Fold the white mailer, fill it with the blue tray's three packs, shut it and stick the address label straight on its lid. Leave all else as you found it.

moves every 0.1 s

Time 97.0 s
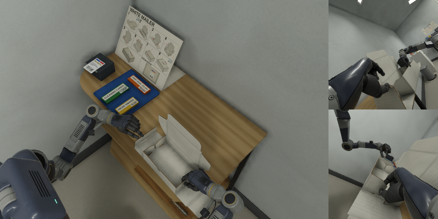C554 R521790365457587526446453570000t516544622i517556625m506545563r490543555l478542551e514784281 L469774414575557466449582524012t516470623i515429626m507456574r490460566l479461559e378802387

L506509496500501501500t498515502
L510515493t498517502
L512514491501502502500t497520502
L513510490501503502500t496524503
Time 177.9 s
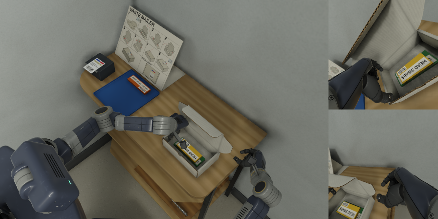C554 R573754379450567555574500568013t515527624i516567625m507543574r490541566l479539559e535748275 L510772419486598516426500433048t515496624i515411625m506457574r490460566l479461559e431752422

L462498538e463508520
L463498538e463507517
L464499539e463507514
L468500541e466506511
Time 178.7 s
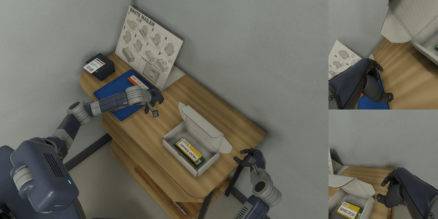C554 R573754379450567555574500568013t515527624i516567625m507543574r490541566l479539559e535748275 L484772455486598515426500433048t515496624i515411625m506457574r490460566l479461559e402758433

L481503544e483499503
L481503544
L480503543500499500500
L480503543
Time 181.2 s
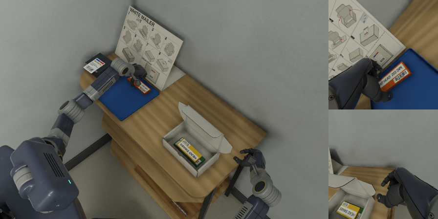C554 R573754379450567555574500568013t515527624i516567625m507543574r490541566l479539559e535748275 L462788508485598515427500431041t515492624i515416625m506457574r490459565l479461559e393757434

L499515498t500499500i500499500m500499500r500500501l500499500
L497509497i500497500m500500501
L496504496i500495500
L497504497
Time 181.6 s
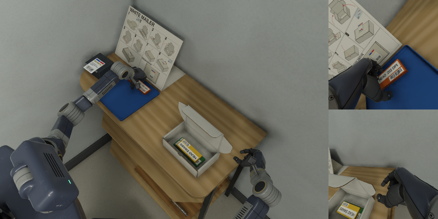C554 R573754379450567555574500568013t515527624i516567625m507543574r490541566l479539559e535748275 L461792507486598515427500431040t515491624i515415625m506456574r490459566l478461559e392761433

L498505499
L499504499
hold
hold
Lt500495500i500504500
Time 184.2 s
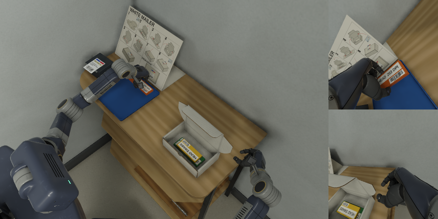C554 R573753379450567555574500568013t515527624i516567625m507543574r490541566l479539559e535748275 L468772489486598516427501432025t515480624i515426625m507455563r490457556l478459551e391756435

L520499449e509506498
L520499448e513505498
L520499448e516503498
L520499449499501500500e519501498
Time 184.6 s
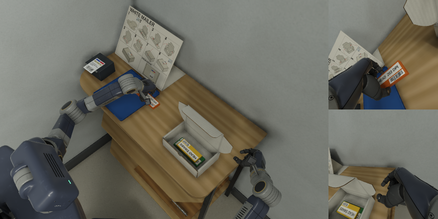C554 R573754379450567555574500568013t515527624i516567625m507543574r490541566l479539559e535748275 L476772469486598516427501432025t515480624i515426625m507455562r490457556l478459551e396758434

L521499449e523500497
L522498450e527498496
L525498453e532496494
L529499455e535495492
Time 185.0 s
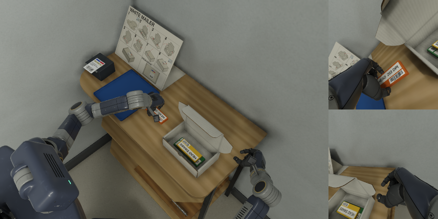C554 R573754379450567555574500568013t515527624i516567625m507543574r490541566l479539559e535748275 L488772445486598516426500433025t515480624i515426625m507455562r490457556l478459551e407758432

L533499458e539493489
L535499460e541492486
L536499460e541491483
L536499460500501500500e540490480
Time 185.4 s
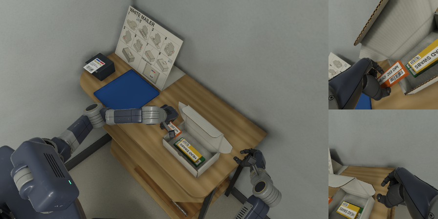C554 R573754379450567555574500568013t515527624i516567625m507543574r490541566l479539559e535748275 L502772429486598515426500432025t515480624i515426625m507455562r490457556l478459551e424754426

L536499460e539490477
L535500462e536492475
L532505467e531494475
L527511474
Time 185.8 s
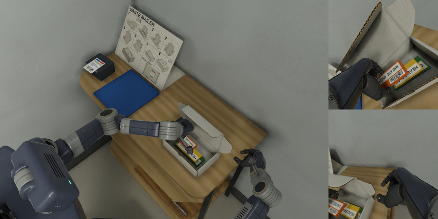C554 R573754379450567555574500568013t515527624i516567625m507543574r490541566l479539559e535748275 L520773410486598515426500433025t515480624i515426625m507455562r490457556l478459551e440750415

L521520483
L515526492
L507522497
L501516499
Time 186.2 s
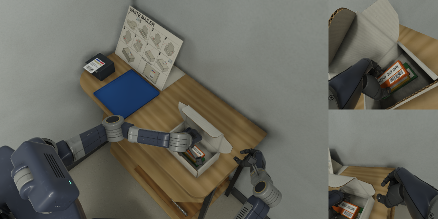C554 R573754379450567555574500568013t515527624i516567625m507543574r490541566l479539559e535748275 L527783405485598515426499433025t515480624i515426625m507455562r490457556l478459551e445753410

L499512500
L499511500
L499507500
hold
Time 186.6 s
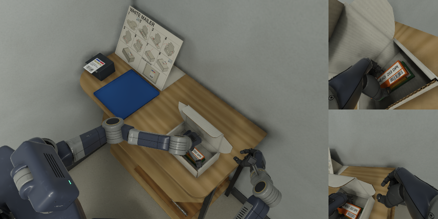C554 R573754379450567555574500568013t515527624i516567625m507543574r490541566l479539559e535748275 L527787405486598516426500433025t515481624i515426625m507455562r490457556l478459551e444756409

hold
Lt501489498i501510498
Lt500496500i500504500
Lt500501500i500499500
Lt500502500i500498500
Lt500503500i500497500
Lt500504500i500496500
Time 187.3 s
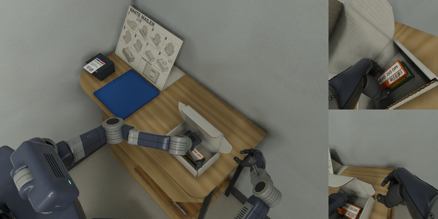C554 R573754379450567555574500568013t515527624i516567625m507543574r490541566l479539559e535748275 L528788405486598515426500433029t515483624i515423625m507455562r490457556l478459551e444756409

Lt500510500i500491500m500501505r500500503l500501504
Lm500502507r500501504l500501503
Lt500506500m500501508r500502507l501502506
Lm500500506r500501504l500500503
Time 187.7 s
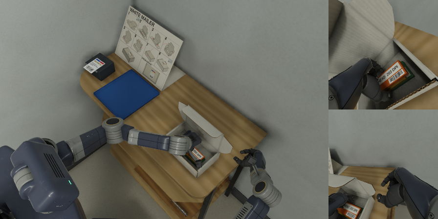C554 R573754379450567555574500568013t515527624i516567625m507543574r490541566l479539559e535748275 L527788405486598515426500433041t514492625i515415625m507456568r490458559l478460554e444756409

Lt501500500m500500505r500499503l500500503
L499497500r500500502l500500502
L498495500r500500502
L498489500
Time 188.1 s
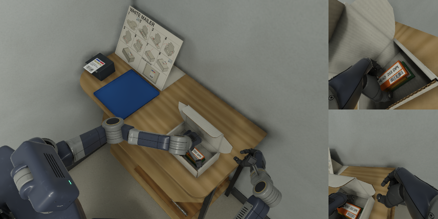C554 R573754379450567555574500568013t515527624i516567625m507543574r490541566l479539559e535748275 L527787405486598515426500433042t515492625i515415625m507457574r490459564l478460558e444756409

L498484500r500501501l501500501
L498488499r500501501
Le501495501
Lr500500501l500501501
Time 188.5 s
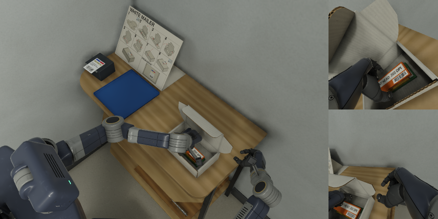C554 R573754379450567555574500568013t515527624i516567625m507543574r490541566l479539559e535748275 L527782405486598515426500433042t515492625i515415625m507457574r490460565l479460559e445753410

hold
hold
hold
L498499501
hold
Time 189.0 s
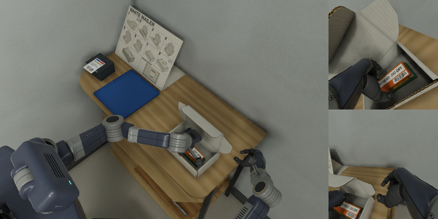C554 R573754379450567555574500568013t515527624i516567625m507543574r490541566l479539559e535748275 L527782405486598515426500433042t515492625i515415625m507457574r490460566l478461560e445753410

hold
hold
L491483502t500493500i500508500
L484467505498500498500t500489500i500512500
L478470513494499494500t500489500i500512500
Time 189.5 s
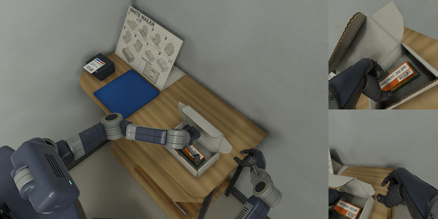C554 R573754379450567555574500568013t515527624i516567625m507543574r490541566l479539559e535748275 L524775406487598514426500433033t515487625i515421625m507457574r490460566l478461560e443751412

L473481522491497491500t499491500i500512500
L471489528488497489500t499491500i500505500e463516526
L471492530487497487500t500492500i500505500e459521523
L471493530487497487500t501498499i501505499e459523518
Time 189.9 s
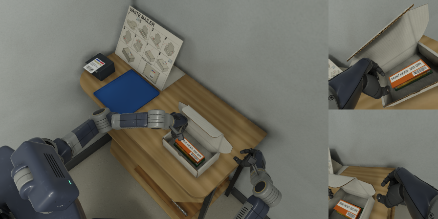C554 R573754379450567555574500568013t515527624i516567625m507543574r490541566l479539559e535748275 L513769417504600498429501430017t515476625i515431626m507457574r490460566l478461560e428758423

L470493529487497487500t500498500i500503500e459523513
L470492530487497487500t500496499i500504499
L470493530487497487500t501490498i501507498m500500497r500500498l501499498
L471494530487497487500t500499500i500501500m499500500r500501500l500499500
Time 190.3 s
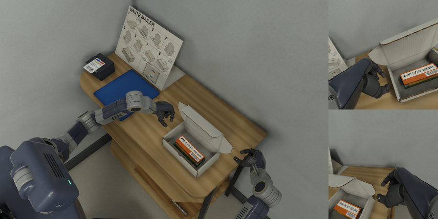C554 R573754379450567555574500568013t515527624i516567625m507543574r490541566l479539559e535748275 L501766429524595479432501426009t515471624i516437624m507457573r490460566l479461559e410769427

L472493530487497487500i500497501r500500501
L479492530488499487500i499495501r500500501l500500501
L488491530488500488500m500500501
L504488531489503489500
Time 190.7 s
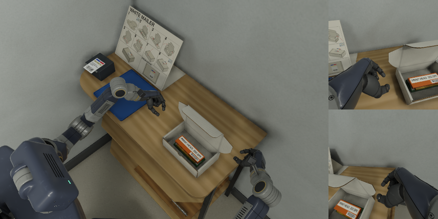C554 R573754379450567555574500568013t515527624i516567625m507543574r490541566l479539559e535748275 L493763440541584465434500425012t515472624i516434625m506457574r490460566l478461560e400776425

L519485532490506490500e512484507
L529483532490507490500
L529484529491507490500
L518490517495504494500
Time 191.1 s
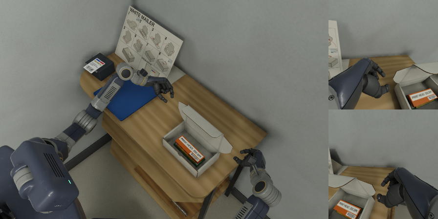C554 R573754379450567555574500568013t515527624i516567625m507543574r490541566l479539559e535748275 L504755456549568446426499432012t515472624i515434625m506457574r490460566l479461560e408767428

L506496504499501498500
L500498499
hold
R498500501t500502500i499498500 L500500498t500498500i500502500
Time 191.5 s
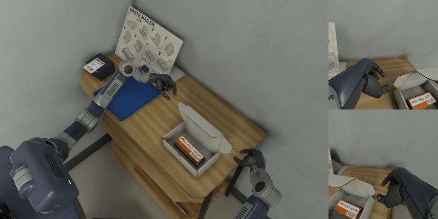C554 R573753379450567555574500568013t515527624i516567625m507543574r490541566l479539559e535748275 L506754457550567445426500433012t515472624i515434625m506457574r490460566l479461560e410766428

R495505508t500507499i500495499 L506504491t500496499m500500499
R490510514t500502500i500498500 L511508483t500498500m500499500
R488511516500501500500t501507499i501494499l500500499 L513509480t500496499i500503499m500500499
R487509515t500498501i500501501l501500500 L513508481t500501500i499500500m500500501
